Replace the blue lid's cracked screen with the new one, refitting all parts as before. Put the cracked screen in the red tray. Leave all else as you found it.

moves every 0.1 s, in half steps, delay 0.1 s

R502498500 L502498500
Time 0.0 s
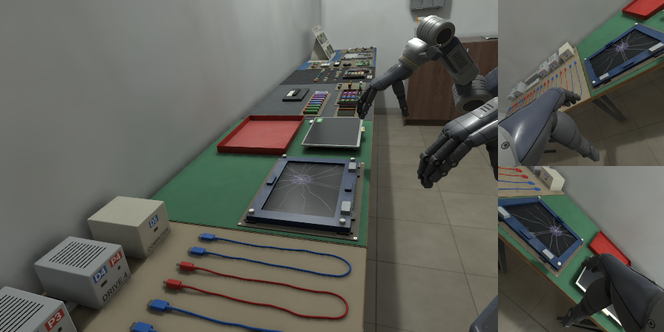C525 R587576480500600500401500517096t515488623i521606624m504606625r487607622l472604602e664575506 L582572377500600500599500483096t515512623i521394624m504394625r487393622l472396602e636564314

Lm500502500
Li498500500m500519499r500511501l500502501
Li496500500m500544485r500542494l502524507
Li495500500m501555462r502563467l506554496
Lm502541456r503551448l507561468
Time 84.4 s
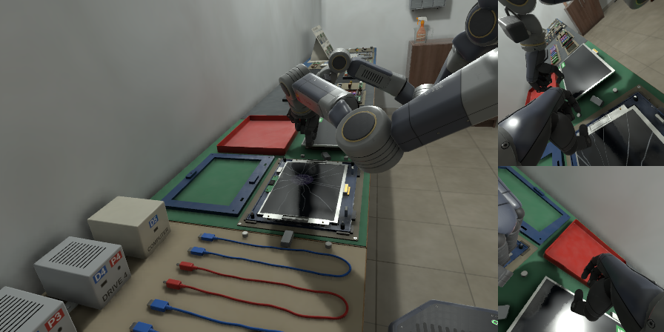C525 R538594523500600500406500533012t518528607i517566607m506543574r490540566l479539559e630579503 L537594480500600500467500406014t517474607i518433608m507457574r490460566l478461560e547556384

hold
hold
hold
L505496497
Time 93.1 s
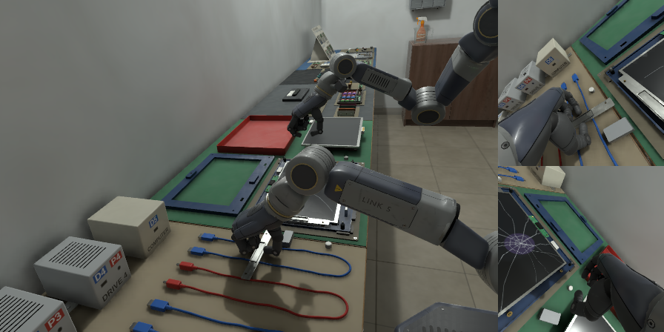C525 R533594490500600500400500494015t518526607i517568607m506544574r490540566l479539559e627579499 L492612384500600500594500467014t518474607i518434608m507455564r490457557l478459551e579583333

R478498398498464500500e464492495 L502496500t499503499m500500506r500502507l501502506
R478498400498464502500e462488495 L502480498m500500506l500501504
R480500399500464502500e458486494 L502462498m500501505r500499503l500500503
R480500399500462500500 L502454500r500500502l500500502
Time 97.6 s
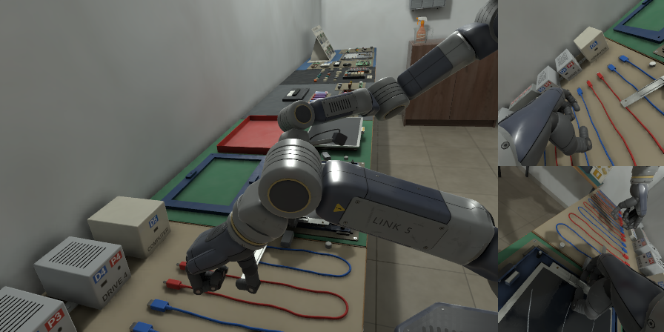C525 R514610407500600500467500406007t517531606i518563608m506543574r490540566l479539559e586563472 L480594345500600500594500467019t517477606i517429608m507457574r490459566l479461560e574573319

Rt500501500i499500500
Rt500501498i500497498m500500499
Rt501505497i501494496m500500497r500500497l500500497
Rt501507497i502492496
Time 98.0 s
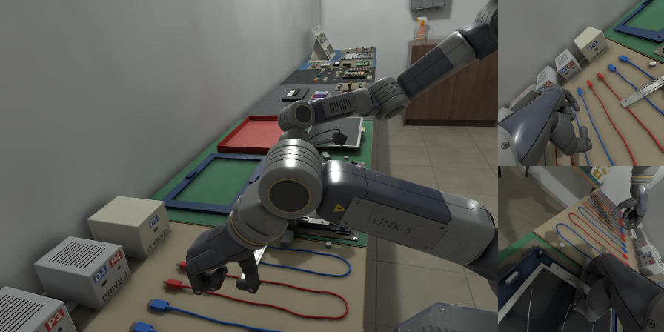C525 R514610407500600500467500406006t518531606i518560608m506544573r490540565l479539559e586563472 L480594345500600500594500467019t517477606i517429608m507457574r490459566l479461560e574573319

R502498500m500500497r500500497l501500497
R502494500t500508496i501490496m500500497r500500497l501501498
R504490501m500500497r500500497l501501498
R502484500m500500497r500500497l500500498
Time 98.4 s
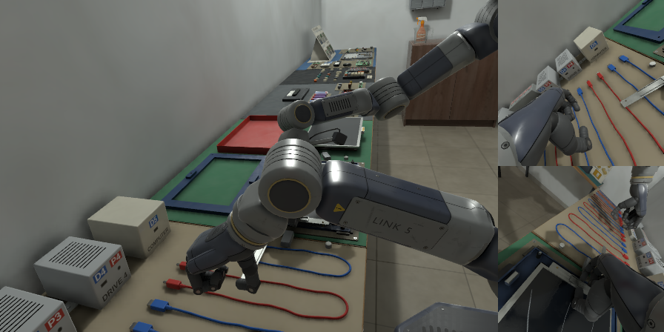C525 R514610407500600500467500406005t518532607i518560608m506544570r490540561l479540556e586563472 L480594345500600500594500467019t517477606i517429608m507457574r490459566l479461560e574573319

R502480500m500500497r500500497l500500498
R504474501
R502470498500504502500m500500497r500501498l500501498
R502472488500516502500
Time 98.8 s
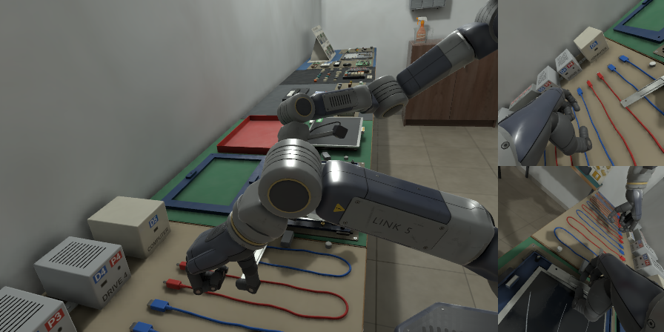C525 R514605407500600500467500406005t518532607i518560609m506544566r490540558l479540553e585562473 L480594345500600500594500467019t517477606i517429608m507457574r490459566l479461560e574573319

R503476474500528500500
R503486464500540500500m500501498r499501499l500501499e499502494
R502496458500548500500e500504490
R502500456500550500500e499504482
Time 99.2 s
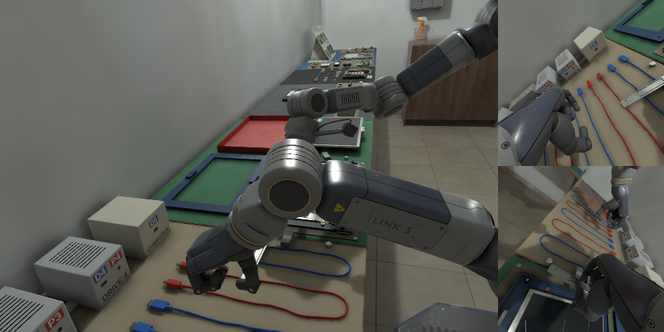C525 R514601401500600501445500416006t518532607i518560609m506544563r490541557l478542552e585562473 L480594345500600500594500467019t517477606i517429608m507457574r490459566l479461560e574573319

R502500456500550500500r500502499l500500499
R502500458500550502500
R501500460498550502500
R501498464498550500500
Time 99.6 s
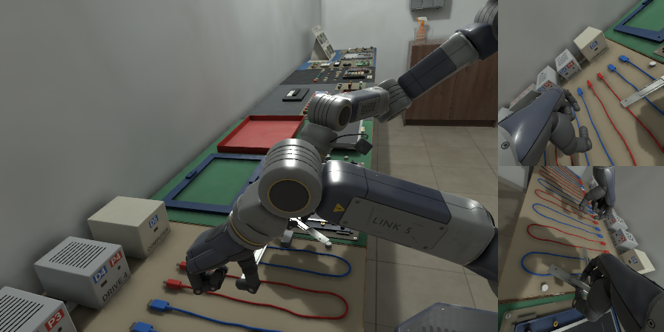C525 R514602390500600500416500446006t518532607i518560609m506545563r490543556l478542551e584563465 L480594345500600500594500467019t517477606i517429608m507457574r490459566l479461560e574573319

R502498466500552500500
R502500468500552500500
R502500470500550500500
R501500474500550500500
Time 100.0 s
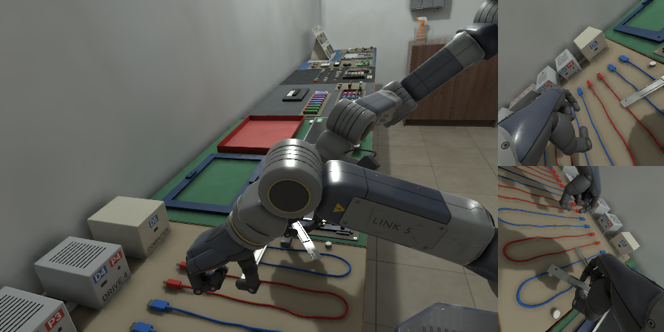C525 R513602383500600500402500482006t518532607i518560609m506545563r490543556l478542551e583562453 L480594345500600500594500467019t517477606i517429608m507457574r490459566l479461560e574573319

R502498476500550502500
R502498478500550502500e493472438
R504504480500550500500e496470434
R501512482500542500500e502474437
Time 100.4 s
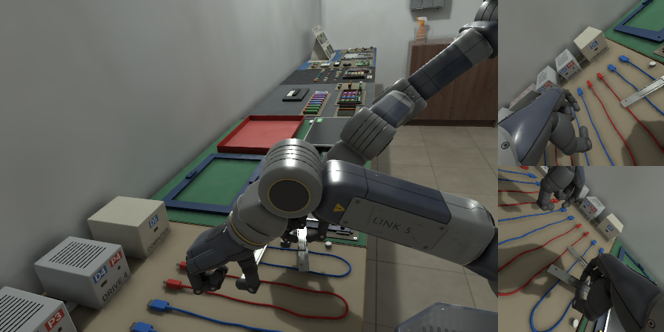C525 R513602378500600500401500515006t518532607i518560609m506545563r490543556l478542551e582558444 L480594345500600500594500467019t517477606i517429608m507457574r490459566l479461560e574573319

R503522484500530500500
R503532493500516500500
R502538498
R502528502
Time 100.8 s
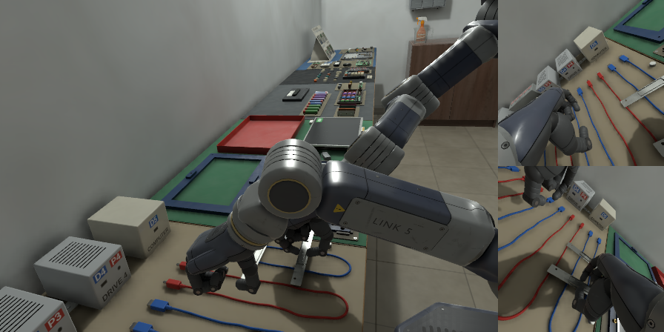C525 R513608375500600500406500533006t518532607i518560609m506545563r490543556l478542551e583555433 L480594345500600500594500467019t517477606i517429608m507457574r490459566l479461560e574573319

R502514502
R502506500
R504504501
hold
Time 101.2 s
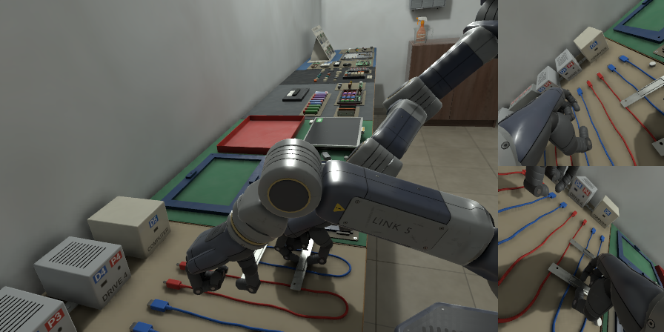C525 R513612375500600500406500533006t518532607i518560609m506545563r490543556l478542551e584556432 L480594345500600500594500467019t517477606i517429608m507457574r490459566l479461560e574573319

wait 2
Rt500508496i502490494
Rt500504498i501495497 Lt501495500i501505500
Rt500500499i500499500
Rt500498500i500502500
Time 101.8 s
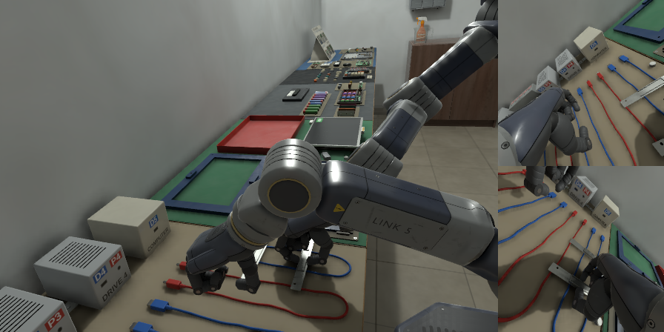C525 R513612375500600500406500533006t518532607i518560609m506545563r490543556l478542551e584556432 L480594345500600500594500467016t517475606i517432608m507457574r490459566l479461560e574573319

Rt500497500i500503500 Lt500502500i500501500
Rt500495500i500505500 Lt500499499i500503498m500500499r500500499l500499499
Rt499492501i498510500m500499504r500499504l500499503 Lt500501500i500501500m499500500r500500501l500499500
Rt500495500i499508499m500498507 Lt500498499i500504499m500500499r500500499l500500499
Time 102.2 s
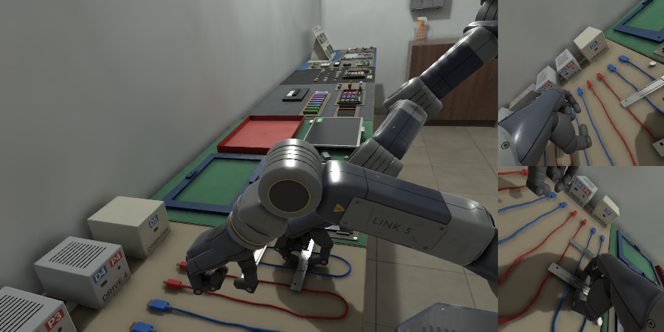C525 R513612375500600500406500533012t517527607i518564609m506545563r490543556l478542551e584556432 L480594345500600500594500467012t517473606i518435607m507457573r490459565l479461559e574573319

Rt499497500m500499509r500498507l501498506 Lt500499501i500499501m500500501r500500501l500500501
Rt500500499l501499503
Rm500501504r500501503l500500503
Rr500500502l500500502
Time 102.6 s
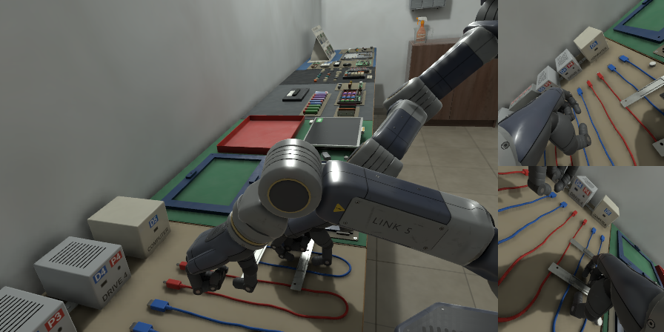C525 R513612375500600500406500533019t517523607i517571608m506543572r490541563l478540556e584556432 L480594345500600500594500467011t517472607i518435608m506457574r490460566l479461560e574573319

Rm500500502r500500502
Rr500499502
Rl501500501
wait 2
R502488502l500499501
R502470502
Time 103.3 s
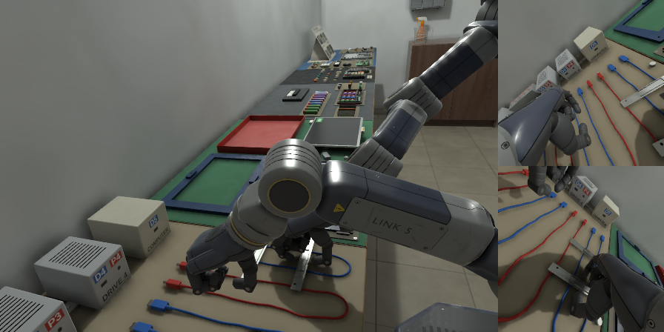C525 R513612375500600500406500533019t517523606i517571608m506543574r490541566l479540559e584556432 L480594345500600500594500467011t517472607i518435608m506457574r490459566l479461560e574573319

R502456500
R504452501
R502456513
R500464531
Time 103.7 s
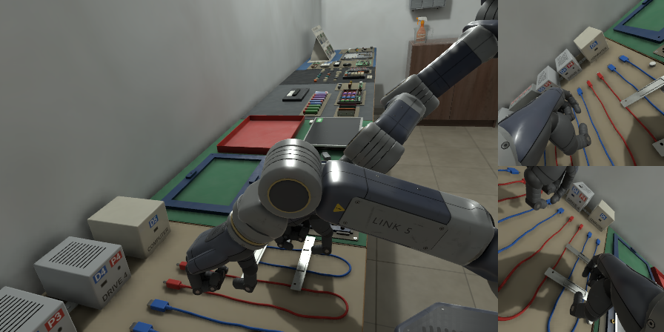C525 R513604375500600500406500533019t517523606i517571608m506543574r490540566l479539560e583554433 L480594345500600500594500467011t517472607i518435608m506457574r490459566l479461560e574573319

R502474557 L517496519
R500488586 L545496555500500502500
R499496604e500528586 L565498579499500504500
R498498608e506526587 L569498586
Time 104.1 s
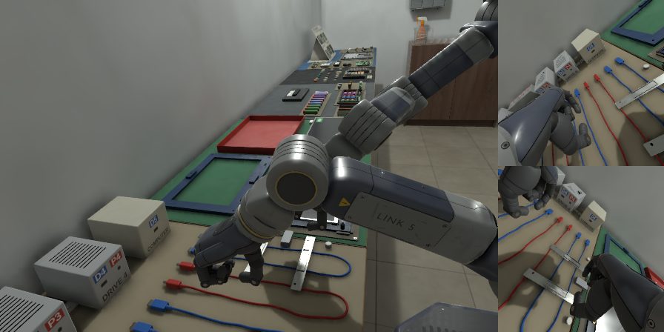C525 R513599387500600500406500533019t517523606i517571608m506543574r490540566l479539560e582558444 L484594350500600500594500467011t517472607i518435608m506457574r490459566l479461560e576575321

R499500606e514526580 L569498586502500502500
R499500604e521526575 L570500584
R499498606e525522572 L568500584502500502500
R499498606e528520568 L568498584
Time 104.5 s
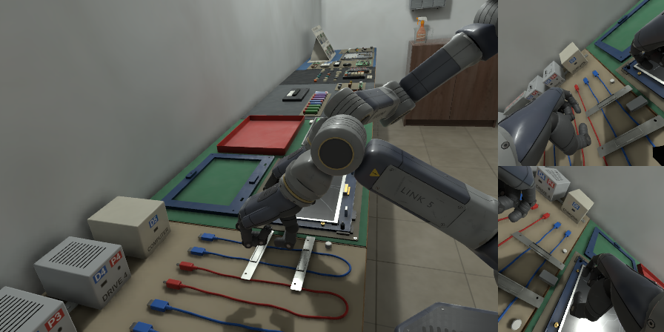C525 R512599413500600500406500533019t517523606i517571608m506543574r490540566l479539560e586565467 L501594371497600501594503467011t517472607i518435608m506457574r490459566l479461560e585585330

R499500606e529516564 L569498586502500502500
R499500606 L569500586
R497498605 L568500584500500502500e511512528
R497498605 L568500584500500502500e505508525
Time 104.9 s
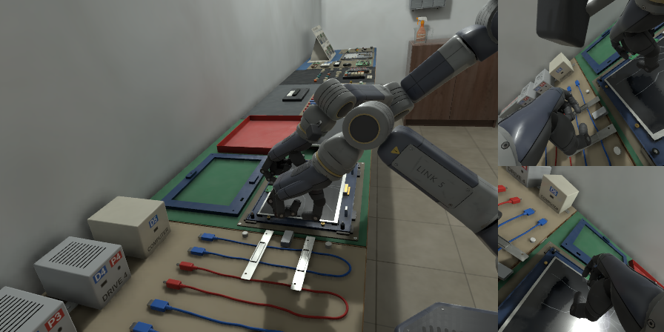C525 R511599433500600500406500533019t517523606i517571608m506543574r490540566l479539560e591568478 L513594388495600502594505467011t517472607i518435608m506457574r490459566l479461560e589588336

R497498601 L568498584502502502500e499508528
R498500595 L568498584e493506529
R498500585 L568500584502500502500e483502527
R499498573 L568500584e472496529
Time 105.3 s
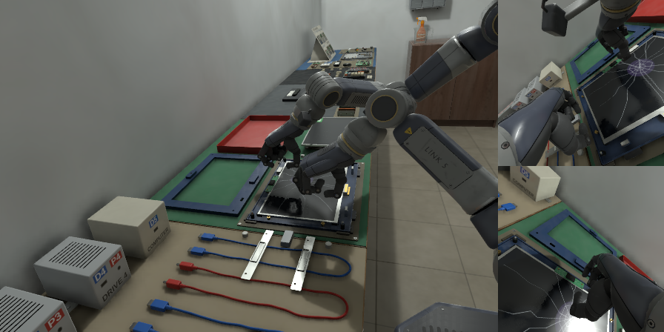C525 R510599455500600500406500533019t517523606i517571608m506543574r490540566l479539560e599570488 L528594406494600502594507467011t517472607i518435608m506457574r490459566l479461560e589590342

R500510555 L563500577502500502500e466494532
R501530537 L557500568e463492534
R501536518 L548500558502500502500
R501518506 L540500548
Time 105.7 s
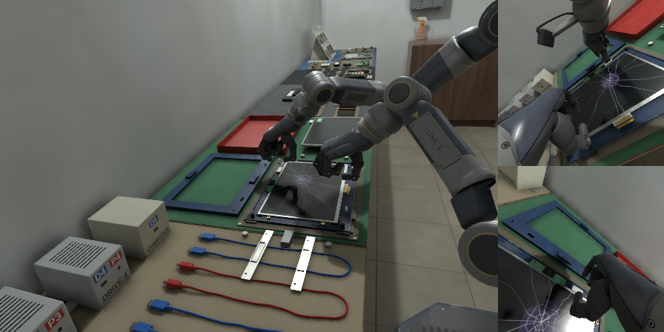C525 R509603469500600500406500533019t517523606i517571608m506543574r490540566l479539560e604572492 L542594425491600503594509467011t517472607i518435608m506457574r490459566l479461560e581589351

R502502500 L530522534
L515558517
L507564505e552518481
L504532501502502502500e529508487
